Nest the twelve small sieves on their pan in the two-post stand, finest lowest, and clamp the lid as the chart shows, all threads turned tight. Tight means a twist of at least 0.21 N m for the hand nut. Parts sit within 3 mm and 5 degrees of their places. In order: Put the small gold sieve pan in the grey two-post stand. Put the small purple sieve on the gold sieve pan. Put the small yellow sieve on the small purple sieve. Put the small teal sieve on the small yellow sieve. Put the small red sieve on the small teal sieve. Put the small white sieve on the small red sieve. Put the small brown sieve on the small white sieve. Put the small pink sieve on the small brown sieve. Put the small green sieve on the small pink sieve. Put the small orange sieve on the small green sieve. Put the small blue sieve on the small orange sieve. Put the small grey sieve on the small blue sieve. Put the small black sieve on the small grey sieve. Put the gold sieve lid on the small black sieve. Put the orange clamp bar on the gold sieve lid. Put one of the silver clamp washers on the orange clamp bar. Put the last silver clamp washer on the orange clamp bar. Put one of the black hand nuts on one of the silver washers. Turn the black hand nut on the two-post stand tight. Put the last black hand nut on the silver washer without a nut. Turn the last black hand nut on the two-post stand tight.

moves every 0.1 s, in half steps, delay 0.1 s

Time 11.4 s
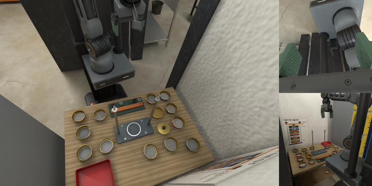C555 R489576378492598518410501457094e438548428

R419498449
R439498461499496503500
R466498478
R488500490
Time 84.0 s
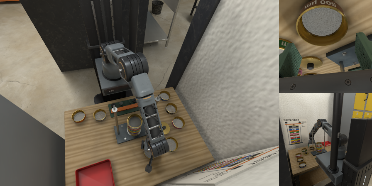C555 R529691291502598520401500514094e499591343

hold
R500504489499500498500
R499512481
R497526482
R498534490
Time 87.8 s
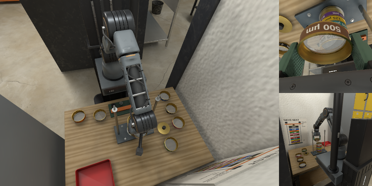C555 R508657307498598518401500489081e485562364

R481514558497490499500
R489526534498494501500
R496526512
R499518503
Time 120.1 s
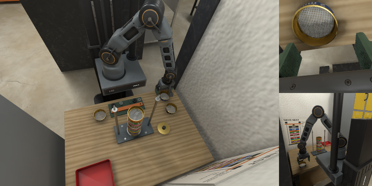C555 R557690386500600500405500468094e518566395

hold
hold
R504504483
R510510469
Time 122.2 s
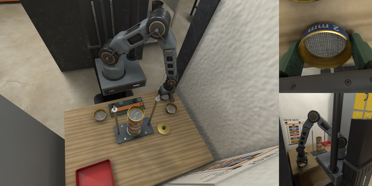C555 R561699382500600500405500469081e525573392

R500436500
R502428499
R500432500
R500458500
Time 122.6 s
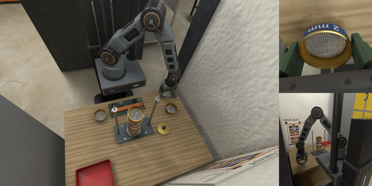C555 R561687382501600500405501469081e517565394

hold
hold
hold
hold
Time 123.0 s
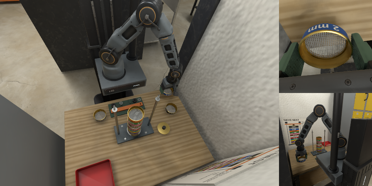C555 R561682382500600500405500469081e514563395

hold
R483482483
R464462466
R446446452
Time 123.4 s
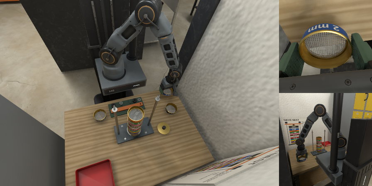C555 R558679380500600500405500469081e512562394

R437438446498500501500
R433434442
R433432440498500501500
R432432438498500501500
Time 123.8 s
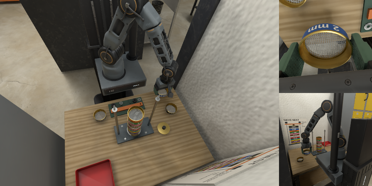C555 R545666369501600499405501469081e497554393

R432432438
R432432438498500501500
R433434440496500501500
R430434438
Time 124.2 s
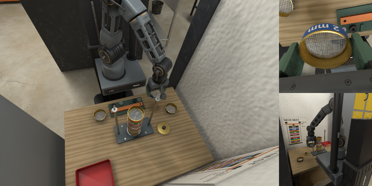C555 R531652356501600498405501468081e481549396

R431436436498500501500
R430440432
R430446428
R434456420
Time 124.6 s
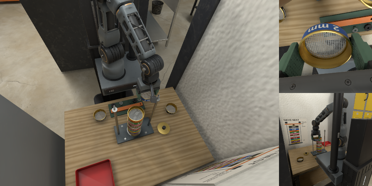C555 R516639343502600497405501468081e472547402

R443468410
R458486409501502502500
R475502415
R488518440501500502500
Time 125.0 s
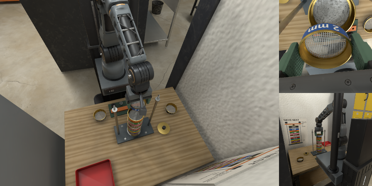C555 R505634325501600498405500469081e472548397

R495526463501500502500
R498526484
R502518493
R502514499
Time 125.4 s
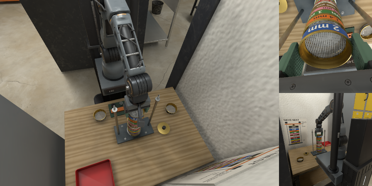C555 R504639319500600499405500469081e475549388

R501512502
R500510500
R500506500
hold
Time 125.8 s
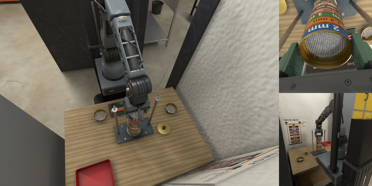C555 R504641319500600499405500469081e476550387

hold
R500502500500500500514
hold
hold
hold
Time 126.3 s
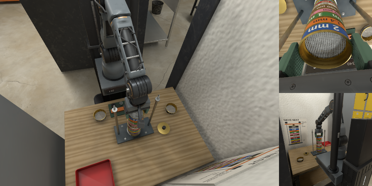C555 R504641319500600499405500469084e476550387

hold
hold
R500486500
R500462500
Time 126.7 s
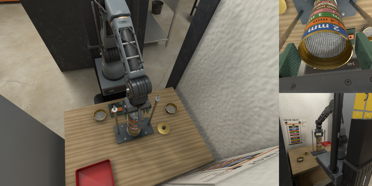C555 R504641319500600499405500469094e476550387

R498452505
R495462515502498499500
R487486533503492501500
R475510554505486502500
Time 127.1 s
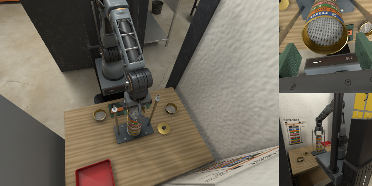C555 R504633321500600499405500468094e474549391

R460536566507484502500
R445558559507482502500
R433572544508482504500
R424576530508484505500
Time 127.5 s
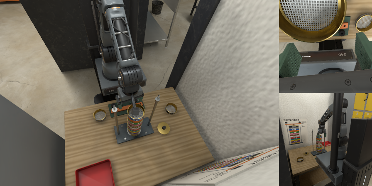C555 R494642333499600503410500457094e471547398

R421580523506484504500
R419582517506484504500
R418582515506486504500
R420580515507486506500
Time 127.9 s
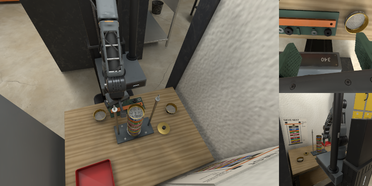C555 R478659338495600508415500447094e471548393

R418580515507484506500
R418580515505484507500
R418582514505486507500
R419580513504486505500
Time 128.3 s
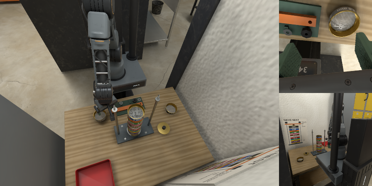C555 R461676341491599512422500438094e468552378

R428572512504488505500
R441558509504490505500
R463536505501492504500
R484516502
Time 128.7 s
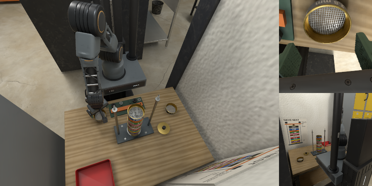C555 R447690344487598515427501432094e460560364

R496504500
hold
hold
hold
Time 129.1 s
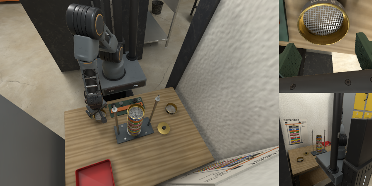C555 R446691344487598514428500431094e459562362

R507504489501500502500
R513510482
R513524482
R507534491
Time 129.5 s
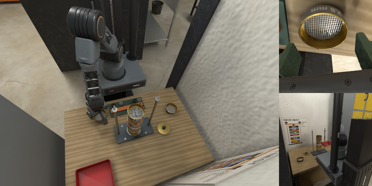C555 R448693342486598514428499431094e460563360

R503534497
R502528499
R500516500
hold
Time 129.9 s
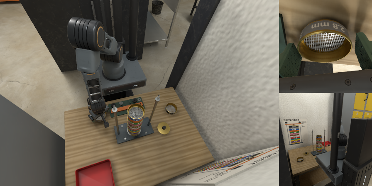C555 R449699341486598514428500431094e459568354

hold
R500500500500500500460
R500500500500500500460
R500500500500500500460
hold
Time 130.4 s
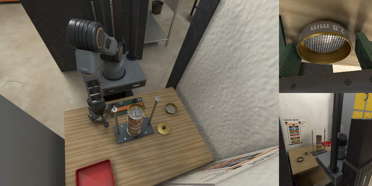C555 R448699341486598514428500431090e459568353

R500500500500500500460
R500500500500500500490
R500498500500500500490
R500488500500500500490
R500474500
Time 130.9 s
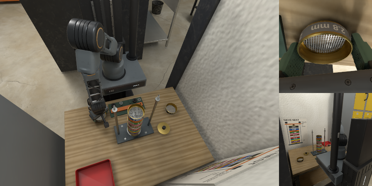C555 R448699341486598514428500431081e459568353

R500454500
R500438500
R500428500
R500432500
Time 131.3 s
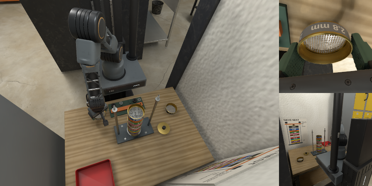C555 R448691341486598514428499431081e461562361

R500458500
hold
hold
hold
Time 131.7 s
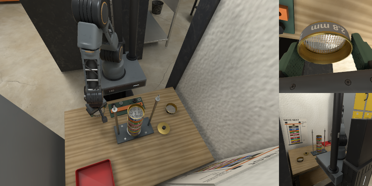C555 R448681341486598514428500431081e462556370

R516476498500504500500
R533452498500508500500
R550430496499512498500
R558420495499514498500
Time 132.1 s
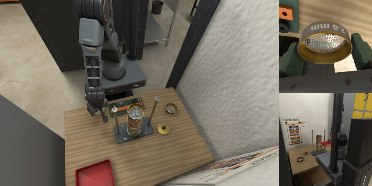C555 R452677341486598515426499433081e464554374

R562414494499516498500
R564412493499516498500
R565410491499516498500
R566412488499516498500
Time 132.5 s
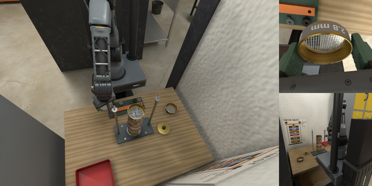C555 R464659340488598515419499441081e469549390

R568414488499516498500
R567416486499516498500
R571418480499516498500
R575426472499518498500
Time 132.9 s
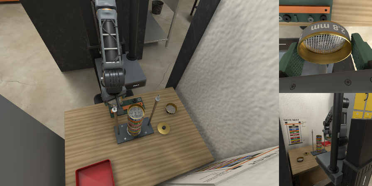C555 R478641337491598515413499451081e469547400

R581442459500518500500
R583462448502518499500
R574484441502518499500
R559504442502514499500
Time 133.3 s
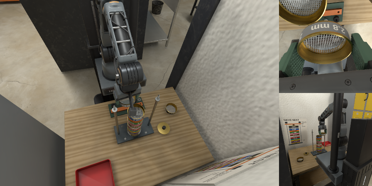C555 R494628329493598516408499462081e472548395

R540522458502510499500
R523530475
R508528488
R501518497
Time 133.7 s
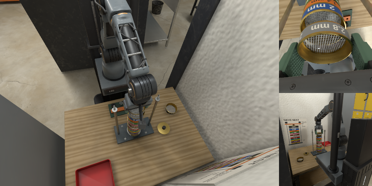C555 R504631320494598518405500469081e477551384

R500514500
R500512500
R499510498
R500506500
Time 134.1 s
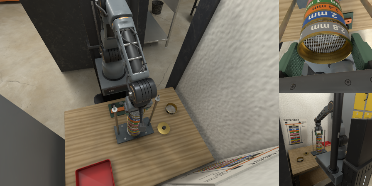C555 R504635320494598518405500469081e478551382

R498502501
hold
hold
R500502500
R500502500500500500514
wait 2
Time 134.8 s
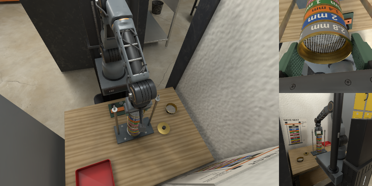C555 R504635320494598518405500469081e478551382

hold
hold
hold
R500496500
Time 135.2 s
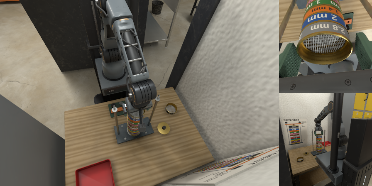C555 R504636320494598518405500469094e478551382

R500476500
R501456502
R501454508
R501466521498502501500
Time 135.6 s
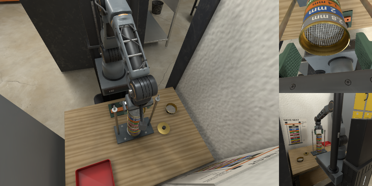C555 R504630320494598518405500469094e477551384

R504482545498504501500
R509498571497506499500
R523516585495504498500
R536532585495504498500
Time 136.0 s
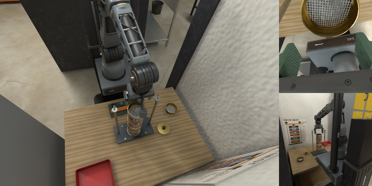C555 R505627331495599516404500472094e474548393

R551550573496502500500
R561564556495500498500
R569574543495500498500
R572576533495500498500
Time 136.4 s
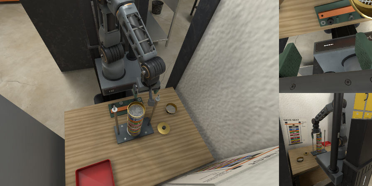C555 R517638345496599511404500473094e473548399

R572578529495498498500
R574578526
R573578524497498497500
R575578523494498496500
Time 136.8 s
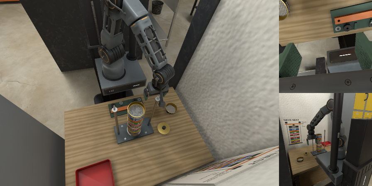C555 R532654351497600508404499472094e484550391

R575580523494498496500
R575580523495498498500
R576580521495498498500
R577580523495498498500
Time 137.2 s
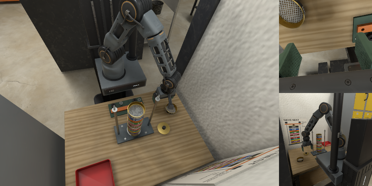C555 R547671356498600504404499471094e499557385

R574578522495498498500
R570574521497498497500
R558564519497498497500
R545548513497498497500
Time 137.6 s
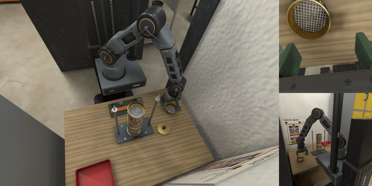C555 R562686360499600501405499469094e516568383

R526526507
R510510503
hold
R499500498
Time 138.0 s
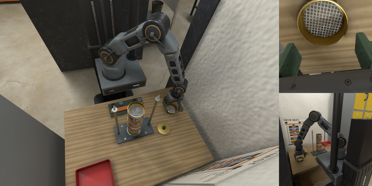C555 R567691362500600500405500468094e522573383

hold
hold
R506504483
R512510468
R510522469
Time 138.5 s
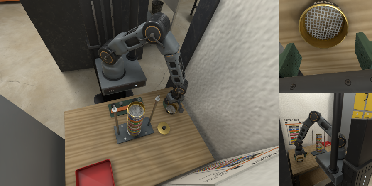C555 R568692359500600500405500469094e522574382

R508530480
R503534490
R500530496
R499518498
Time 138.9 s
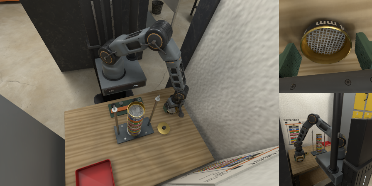C555 R569698356500600500405500469094e525579378

hold
hold
R501500502499500498460
R501500502499500498460
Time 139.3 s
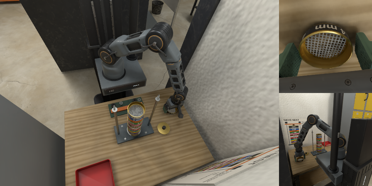C555 R569699355500600500405500468094e526581378

R500500500500500500460
R500500500500500500460
R500500500500500500460
R500500500500500500490
